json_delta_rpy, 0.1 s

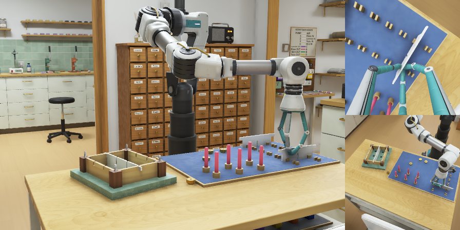R 643 -19 803, 0 0 -100, 98 -18 0, 0, tips 0 -9 199, 5 3 199, -4 3 199. Base. Camera 1464 -1134 1145, -80 58 -16, 59 81 0

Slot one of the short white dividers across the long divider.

{"arm": {"position": {"x": 0.0, "y": 0.0, "z": 7.0}, "grip": 0.02}}
